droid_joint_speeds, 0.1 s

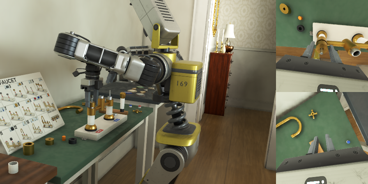R joints 120 73 -122 105 -102 68 49, 488 -400 183, 40 -11 -91, -26 -97 0, 24. L joints 109 31 -108 119 -79 75 76, 350 83 159, 0 0 -100, -14 -99 0, 48. Torso joints 402. Base. Camera -290 1269 502, 32 -92 -20, -94 -34 6

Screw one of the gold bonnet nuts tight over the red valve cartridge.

[-0.02, 0.01, -0.01, 0.00, -0.02, -0.03, 0.00, 0.78, 0.14, -0.06, -0.21, -0.02, 0.06, -0.19, 2.09, 0.56, 0.010, 0.000, 0.000, 0.00]
